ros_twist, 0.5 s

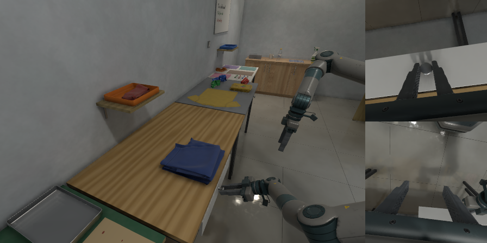R 501 -244 868, 12 7 -99, -1 100 7, 81. L 738 19 669, 87 0 -50, 0 100 0, 29. Base. Camera 627 753 1479, 38 -79 -48, -90 -43 -1

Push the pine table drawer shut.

right_twist: {linear: {x: 0.000, y: 0.000, z: 0.000}, angular: {x: 0.00, y: 0.00, z: 0.00}}
right_gripper: {position: 0.081}
left_twist: {linear: {x: 0.019, y: 0.001, z: -0.002}, angular: {x: 0.00, y: 0.00, z: 0.00}}
left_gripper: {position: 0.000}
cmd_vel: {linear: {x: 0.000, y: 0.000}, angular: {z: 0.000}}
